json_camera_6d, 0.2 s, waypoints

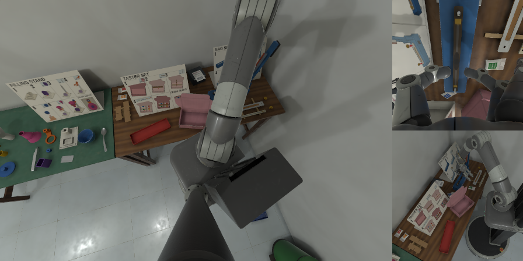R 244 -329 982, 0 37 93, 27 90 -35, 26, tips 0 -26 158, 30 124 157, 0 23 160, -30 120 161. Camera 912, 0 -36 -93
{"arm": {"position": [0.244, -0.329, 0.982], "rotation": [0.963, -0.250, 0.098, 0.269, 0.896, -0.354], "gripper": 0.026, "thumb": [0.000, -0.026, 0.158], "index": [0.030, 0.124, 0.157], "middle": [0.000, 0.023, 0.160], "ring": [-0.030, 0.120, 0.161]}}

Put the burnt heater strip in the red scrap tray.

{"arm": {"position": [0.244, -0.326, 0.992], "rotation": [0.963, -0.251, 0.097, 0.269, 0.897, -0.352], "gripper": 0.026, "thumb": [0.000, -0.027, 0.158], "index": [0.030, 0.125, 0.158], "middle": [0.000, 0.023, 0.160], "ring": [-0.030, 0.124, 0.157]}}
